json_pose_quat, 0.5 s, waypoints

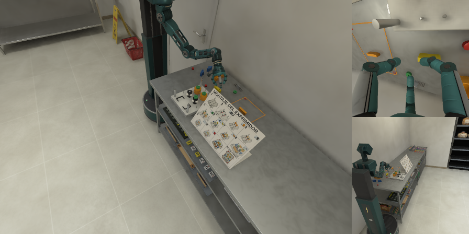R 717 129 112, 36 11 -92, -77 59 -23, 50, tips 0 -33 152, 28 16 152, -29 17 152. Base. Camera 1376 -753 1005, -50 36 -79, 54 84 3
{"arm": {"position": [0.717, 0.129, 0.112], "rotation": [0.191, -0.449, 0.872, -0.034], "gripper": 0.050, "thumb": [0.000, -0.033, 0.152], "index": [0.028, 0.016, 0.152], "middle": [-0.029, 0.017, 0.152]}, "base": [0.000, 0.000, 0.000]}

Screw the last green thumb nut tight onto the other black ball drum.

{"arm": {"position": [0.758, 0.211, 0.100], "rotation": [0.268, -0.648, 0.703, -0.123], "thumb": [0.000, -0.034, 0.152], "index": [0.029, 0.017, 0.152]}}
